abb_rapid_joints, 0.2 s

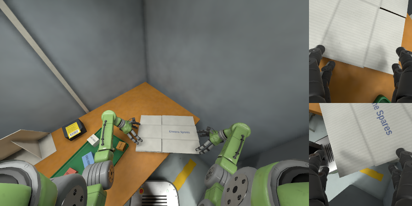R joints 42 -21 70 44 90 -146 48, 394 -321 55, 7 57 -82, 92 -36 -17, 126, tips 18 -74 147, 18 74 147, -18 66 149, -18 -74 147. L joints 11 -24 76 38 78 -121 48, 462 121 54, -2 -61 -80, -97 -20 17, 126, tips 18 74 147, 18 -74 147, -18 -61 151, -18 74 147. Torso joints 713. Base. Head 0 48. Camera 111 -1 779, 67 0 -74, 0 -100 0
T_ROB_R: MoveAbsJ [42.2,-21.1,70.4,44.0,89.7,-146.4,48.2], vmax, fine, tool0;
T_ROB_R: g_MoveTo 126.1;
T_ROB_R: Set_thumb [18.5,-73.9,146.6];
T_ROB_R: Set_index [18.4,73.8,146.7];
T_ROB_R: Set_middle [-18.4,65.9,149.5];
T_ROB_R: Set_ring [-18.4,-73.8,146.7];
T_ROB_L: MoveAbsJ [11.2,-23.5,75.8,37.8,78.1,-121.0,47.5], vmax, fine, tool0;
T_ROB_L: g_MoveTo 126.1;
T_ROB_L: Set_thumb [18.3,74.0,146.8];
T_ROB_L: Set_index [18.4,-73.9,146.8];
T_ROB_L: Set_middle [-18.4,-61.0,151.3];
T_ROB_L: Set_ring [-18.4,74.2,147.1];
Set_torso [713.4];
Set_base [0.0,0.0,0.0];
Set_head [-0.1,48.0];

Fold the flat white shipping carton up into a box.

T_ROB_R: MoveAbsJ [39.3,-11.3,64.8,40.0,88.8,-145.7,43.0], vmax, fine, tool0;
T_ROB_R: Set_thumb [18.5,-73.8,146.7];
T_ROB_R: Set_index [18.4,73.6,146.7];
T_ROB_R: Set_middle [-18.4,73.9,146.5];
T_ROB_R: Set_ring [-18.4,-73.6,146.7];
T_ROB_L: MoveAbsJ [11.4,-16.9,72.1,35.1,79.0,-122.0,42.1], vmax, fine, tool0;
T_ROB_L: Set_thumb [18.4,74.9,146.7];
T_ROB_L: Set_index [18.4,-73.8,146.9];
T_ROB_L: Set_middle [-18.4,-72.1,147.3];
T_ROB_L: Set_ring [-18.4,74.1,147.3];
Set_base [-0.1,0.0,0.0];
